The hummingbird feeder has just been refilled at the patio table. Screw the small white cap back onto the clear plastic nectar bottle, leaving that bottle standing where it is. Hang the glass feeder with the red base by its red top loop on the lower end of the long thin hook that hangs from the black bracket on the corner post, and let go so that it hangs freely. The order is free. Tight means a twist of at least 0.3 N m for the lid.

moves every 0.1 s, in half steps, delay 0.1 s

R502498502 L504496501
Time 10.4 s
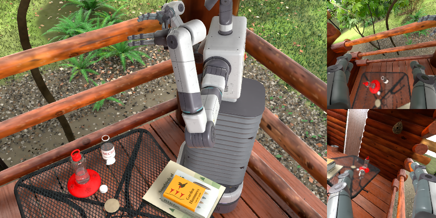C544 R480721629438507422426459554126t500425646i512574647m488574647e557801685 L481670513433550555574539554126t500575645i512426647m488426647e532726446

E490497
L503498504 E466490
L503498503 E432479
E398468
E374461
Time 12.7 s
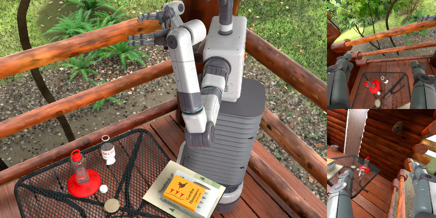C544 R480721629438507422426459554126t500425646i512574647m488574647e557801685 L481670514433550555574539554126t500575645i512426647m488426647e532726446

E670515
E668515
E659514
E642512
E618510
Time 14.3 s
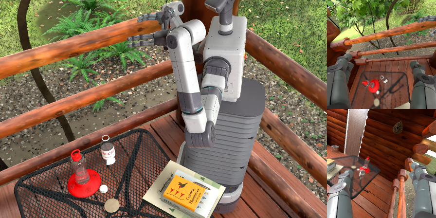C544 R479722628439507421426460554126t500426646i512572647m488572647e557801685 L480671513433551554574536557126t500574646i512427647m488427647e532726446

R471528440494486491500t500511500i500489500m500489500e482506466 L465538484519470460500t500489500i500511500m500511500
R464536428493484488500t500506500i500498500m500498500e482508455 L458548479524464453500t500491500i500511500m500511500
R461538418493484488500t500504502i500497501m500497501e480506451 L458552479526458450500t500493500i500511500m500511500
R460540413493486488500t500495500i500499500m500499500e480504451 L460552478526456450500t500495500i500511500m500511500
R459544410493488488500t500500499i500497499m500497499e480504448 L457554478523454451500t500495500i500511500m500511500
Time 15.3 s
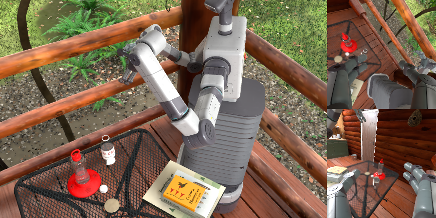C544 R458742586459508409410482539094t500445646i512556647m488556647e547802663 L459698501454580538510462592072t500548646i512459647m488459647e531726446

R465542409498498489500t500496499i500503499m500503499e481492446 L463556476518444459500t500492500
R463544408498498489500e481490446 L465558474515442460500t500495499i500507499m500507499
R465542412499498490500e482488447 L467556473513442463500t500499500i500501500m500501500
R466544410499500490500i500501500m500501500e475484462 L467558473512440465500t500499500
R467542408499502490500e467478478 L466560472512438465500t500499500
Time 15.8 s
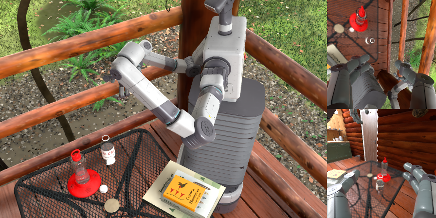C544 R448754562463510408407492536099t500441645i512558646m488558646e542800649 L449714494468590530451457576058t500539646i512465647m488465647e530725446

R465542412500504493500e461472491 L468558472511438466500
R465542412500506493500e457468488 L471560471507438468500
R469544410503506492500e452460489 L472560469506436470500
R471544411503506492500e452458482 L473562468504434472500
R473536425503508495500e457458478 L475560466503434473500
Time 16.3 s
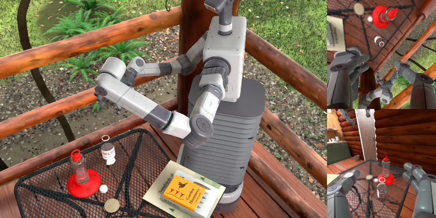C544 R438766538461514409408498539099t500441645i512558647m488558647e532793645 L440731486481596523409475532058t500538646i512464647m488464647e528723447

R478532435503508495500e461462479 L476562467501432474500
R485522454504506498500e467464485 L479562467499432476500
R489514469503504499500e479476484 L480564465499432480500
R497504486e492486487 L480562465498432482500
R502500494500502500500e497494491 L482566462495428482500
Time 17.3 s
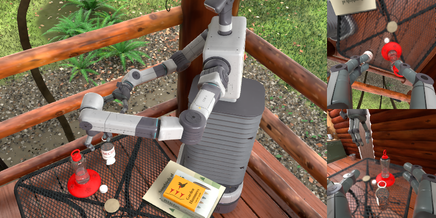C544 R433774524457517411410500544099t500441645i512558647m488558647e524784641 L429766466498600506437503422058t500538646i512464647m488463647e523719449

L491552467491442496500
L494538477492456497500
L498524484496472499500
L502510494497486501500
hold
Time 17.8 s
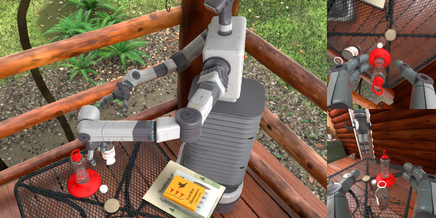C544 R433774524457517411410500544099t500441645i512558647m488558647e524784641 L426777459500600500473500404058t500538646i512464647m488463647e521718450

L503496502500500500500
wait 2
R503496502
hold
R505494503 L506494502
R507492504 L508492503
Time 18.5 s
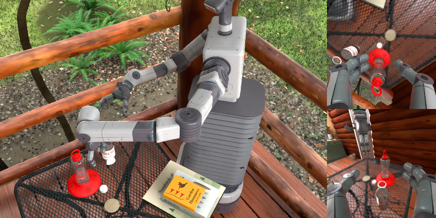C544 R433774524457517411410500544099t500441645i512558647m488558647e524784641 L426778459500600500474500404058t500538646i512464647m488463647e521717450

L507492504
L505494503
hold
hold
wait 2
Le497484505
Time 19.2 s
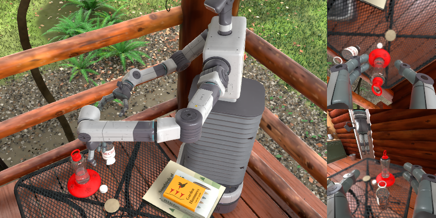C544 R433773525457517411410500544099t500441645i512558647m488558647e524784642 L427777459500600500474500404058t500538646i512464647m488463647e521718450

Le496470507
Le494464508
Le494466508
Le493464510
Le492462512
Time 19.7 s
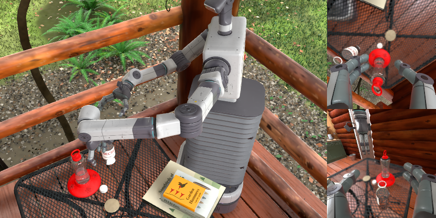C544 R433773525457517411410500544099t500441645i512558647m488558647e523784642 L427777459500600500474500404058t500538646i512464647m488463647e521712451

hold
hold
hold
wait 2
R503500502 L503498502
R503508502e489504505 L503508502e491498506
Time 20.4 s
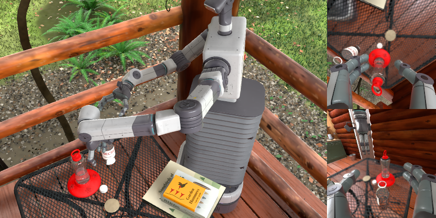C544 R433773524457517411410500544099t500441645i512558647m488558647e523784642 L427777459500600500474500404058t500538646i512464647m488463647e521708452

R501522503e481514514 L503520502e491508506
R501534503e474528517 L503534502e492528504
R501542503498500499500e474536517 L502542501e492542502
R502552501e477542516 L502552501e490548501
R502552501e479544513 L504552501498500499500e490548501
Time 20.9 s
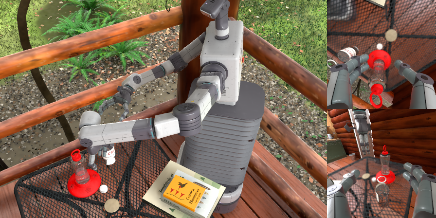C544 R433783525457517412410501544099t500441645i512558647m488558647e520790646 L426786459500600500474500404058t500538646i512464647m488463647e520712453

R504544501500500500500e479544510 L504544501e493548500
R503540502e476542511 L506538502e493550500
R503534502e475542512 L505534503e493548500
R503538502e473544511 L503538502e493550500
R503540502e473546511 L503540502501500498500e492548502
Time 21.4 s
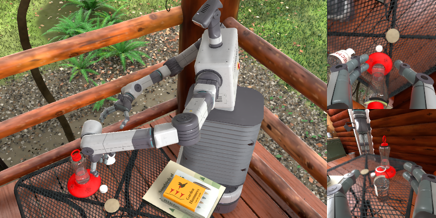C544 R433795525457517412410501544099t500441645i512558647m488558647e514801650 L426799459501600499474499404058t500538646i512464647m488463647e519725452

R503544502e473548511 L504544501e492546502
R503538502e473546508 L504538501e493538503
R504536501e473546508 L505536503e494536506
R504538501e473548508 L506538502e493534507
R504540501e473550508 L504542501e493534507
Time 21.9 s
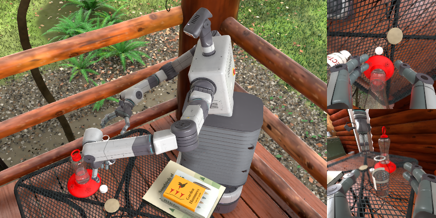C544 R433807525457517412410501544099t500441645i512558647m488558647e508814655 L426810459501600500474500404058t500538646i512464647m488463647e519735453

R502536501e474550507 L503536499e492532509
R503538502e474552507 L503540502e492532509
R503540502e474554507 L504538501e492532512
R503536502e472554506 L504536501e492530512
R504530501e472552503 L504530501e493528514
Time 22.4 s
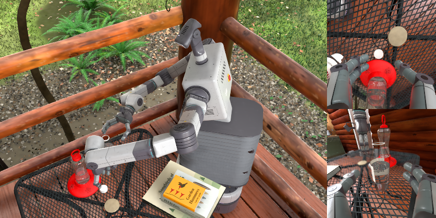C544 R433818525457517412410501544099t500441645i512558647m488558647e502828658 L426822459501600500474500404058t500538646i512464647m488463647e519742455

R504524501e472552503 L506526502501500503500e494526516
R507516500e473546501 L506516502e496522517
Re477520502 Le495510511
R506492502501500503500 L504494501
hold
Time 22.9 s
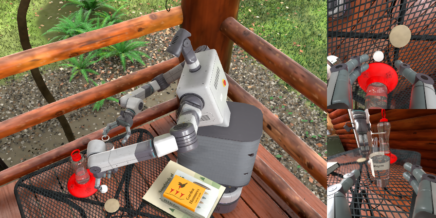C544 R433823525457517412410501544099t500441645i512558647m488558647e495840659 L426827459500600500474500404058t500538646i512463647m488463647e520746460

L504500501
hold
hold
R498500489t500506500i500495500m500495500 L498510506t500499500i500501500m500501500
R495500475500498500500 L495520511t500494499i500505499m500505499
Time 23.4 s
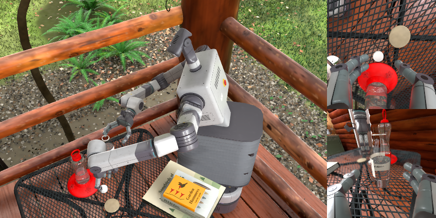C544 R433823525456517412410500544099t500442645i512558647m488558647e495839659 L427827459500600500474500404058t500538646i512464647m488463647e520746460

R492502466501498498500i500495500m500495500 L490536515t500498500i500502500m500502500
R487506465i500495500m500495500 L487546516t500496500i500503500m500503500
R486506464 L490554515500498500500t500489498i500509499m500509499
R487506465t500501500i500498500m500498500 L494550508t500496500i500503500m500503500
R491504467i500498500m500498500 L499540504t500502500i500499500m500499500
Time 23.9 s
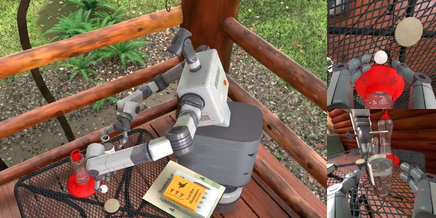C544 R429824516457518411410500543086t500447645i512550647m488550646e493835652 L424838462500600500474500403042t500529645i512470646m488470646e515749459

R491504467t500506500i500494500m500494500 L503528502t500506501
R491502470t500500501i500499500m500499500 L503522502
R492502476t500500501i500501500m500501500 L503520502
R496500488t500499500i500503500m500503500
hold
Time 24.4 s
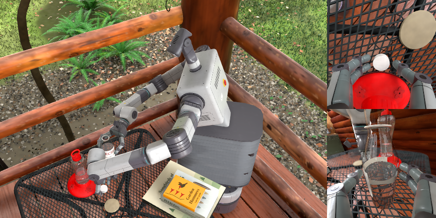C544 R426826508457518411410500543083t500449646i512548647m488548647e491831644 L424845462500600500475500403049t500534645i512468646m488468646e513753458

hold
hold
L503498499
hold
R504498501
R504500501 L503496502
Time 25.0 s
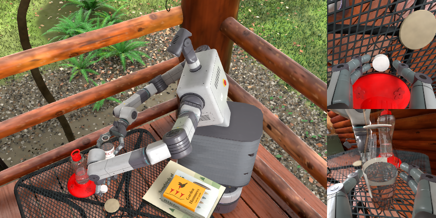C544 R425826508457518411410500543083t500449646i512550647m488550647e491831643 L424846462500600500475500403049t500534645i512468646m488468646e513753458

hold
hold
hold
Rt500507500i500494500m500494500 Lt500495500i500505500m500505500
Rt500512500i500489500m500489500 Lt500489500i500511500m500511500
Rt500512500i500488500m500488500 Lt500488500i500512500m500512500
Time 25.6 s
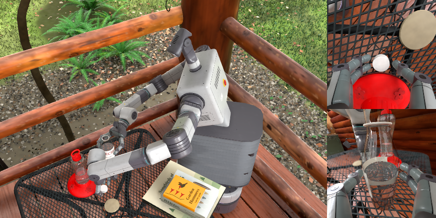C544 R425826508457518411410500543077t500453646i512547647m488547647e491831643 L424846462500600500475500403045t500532645i512470646m488470646e513753458

Ri500488500m500488500 Lt500495500i500504500m500504500
Rt500499500i500499500m500499500 Lt500493498i500505499m500505499
Rt500507499i500497500m500496500 Lt500482493i500512496m500513496
Rt500519496i500489498m500488498 Lt500473488i500520492m500521492
Rt500529492i500480496m500479496 Lt500475489
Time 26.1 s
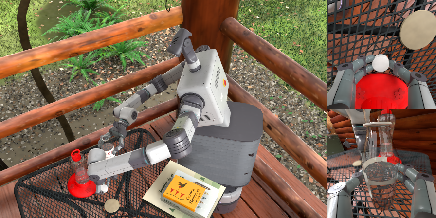C544 R426826508457518411410500543061t500460645i512538647m488539647e491831643 L424846462500600500475500403029t500523645i512477646m488477646e513753457

Rt500527493i500480496 Lt500475489i500521492m500522492
R503496502t500529492i500476495m500475495 Li500521493
hold
hold
hold
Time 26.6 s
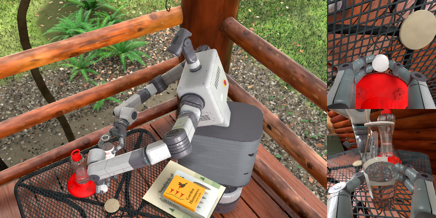C544 R426826508457518411410500543058t500463645i512537646m488538647e491831643 L424846462500600500474500403028t500522644i512478646m488477646e513753457

hold
R503494502
hold
hold
R505494503 L504476501
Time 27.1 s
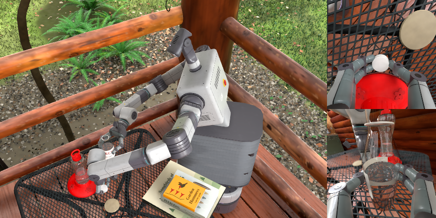C544 R425826508457518411410500543058t500463645i512537646m488538647e491831643 L424846462500600500474500403028t500522644i512478646m488477646e513753458

L506454502
L511426505499496502500
L513414513500490500500
L515400524500476500500
L516396537500464500500
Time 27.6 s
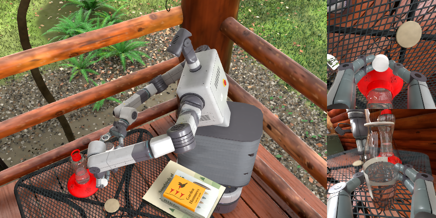C544 R426826508457518411410500543058t500463645i512537646m488538647e491831644 L426831464500600500479500402028t500522644i512478646m488477646e517747460

L517396547500458500500
L513398552500454500500
L507402558500450500500
L503406564500448500500e497468527
L497406573500444500500e491482518
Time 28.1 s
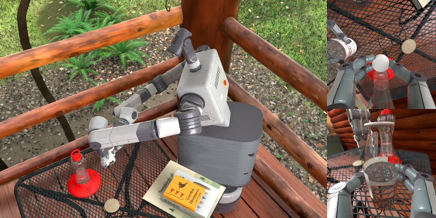C544 R426826508457518411410500543058t500463645i512537646m488538647e491831644 L429806476500600499520499402028t500522644i512478646m488477646e523733468

L496414574502444501500e483494508
L494432578502444501500e473498504
L492452581502444501500e468488512
L489476582501446498500e462482520
L488492579500450500500e460488517
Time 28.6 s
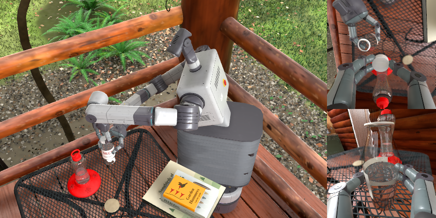C544 R426826508457518411410500543058t500463645i512537646m488538647e491831643 L428789496499600499564500423028t500522644i512478646m488477646e521729471

L491500564500460500500e465494513
L496500545502470501500
L501498524
hold
hold
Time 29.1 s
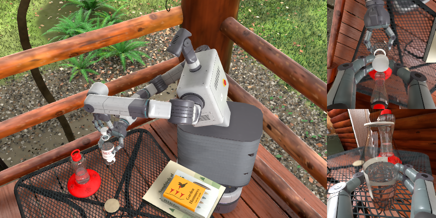C544 R426826508457518411410500543058t500463645i512537646m488538647e491831643 L426789508500600499582500442028t500522644i512478646m488477646e516726476

hold
hold
hold
L501500503
L501504503
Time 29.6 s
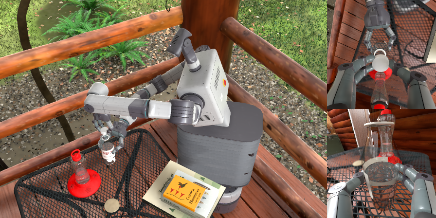C544 R426826508457518411410500543058t500463645i512537646m488538647e491831643 L426789508500600500581500442028t500522644i512478646m488477646e516726476

L501508503
L502508504
L502508504
L503508502
L503510502
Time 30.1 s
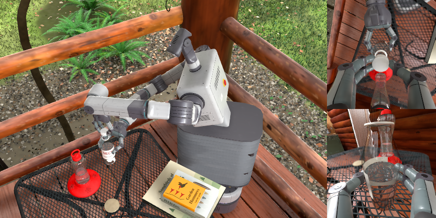C544 R426826508457518411410500543058t500463645i512537646m488538647e491831643 L426792508500600500581500442028t500522644i512478646m488477646e515726475

L503510502
L502508501
L502508501
L503508502
L503508502500498500500
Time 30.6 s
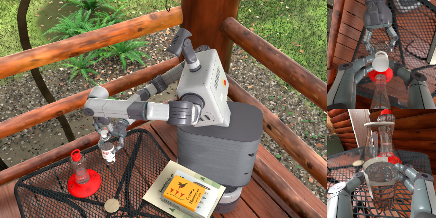C544 R426826508457518411410500543058t500463645i512537646m488538647e491831643 L426796508500600500581500442028t500522644i512478646m488477646e515727475

L503508502
L503508502
L503508502
L502508501
L502508501
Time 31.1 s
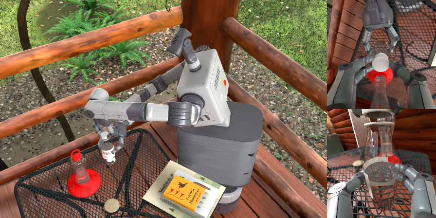C544 R426826508457518411410500543058t500463645i512537646m488538647e491831643 L426799508500600500582500443028t500522644i512478646m488477646e514727475

hold
hold
R503496502 L502496501
Rt500528493m500475494
hold
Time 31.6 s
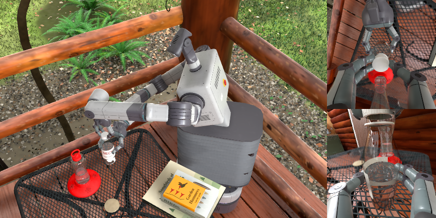C544 R426826508457518411410500543058t500463645i512537646m488538647e491831643 L426799508500600500582500443028t500522644i512478646m488478646e514728474

hold
hold
hold
L503498502500514500500
L504498501500536500500
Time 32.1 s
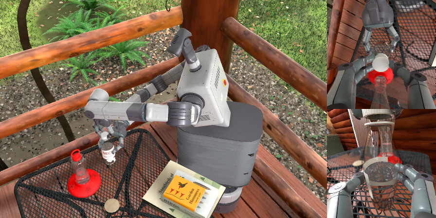C544 R426826508457518411410501543058t500463645i512537646m488538646e491831643 L426799508500600500582500442028t500522644i512478646m488478646e514728475

L503498499500560500500
L502498501498580499500
L502498501498594499500
L502498501500596500500
L502498501500596500500
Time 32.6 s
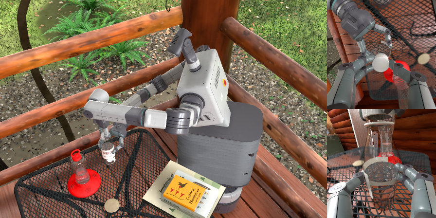C544 R426826508457518411410500543058t500463645i512537646m488538646e491831643 L426799508500600500532500405028t500522644i512478646m488478646e512733470

L502498501499596502500
L502498501497598501500
L502498501498598499500
L502498501498596499500
L502498501500598500500
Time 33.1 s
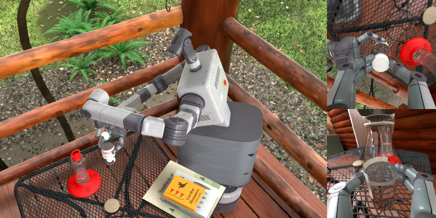C544 R426826508457518411410500544058t500463645i512537646m488538646e491831643 L425799508500600500449500414028t500522644i512478646m488478646e510742464

L503498502500596500500
L503498502499598502500
L503498502499596502500
L502498504499596502500
L501498503497598501500
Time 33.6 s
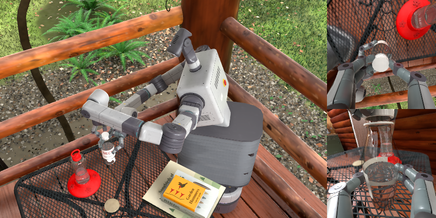C544 R426826508457518411410500544058t500463645i512537646m488538646e491831643 L425799508500600500402500481028t500522644i512478646m488478646e507749461

L503500502497598501500
L503500502500596500500
L503498502500598500500
L503498502500598500500
L502500504500598500500
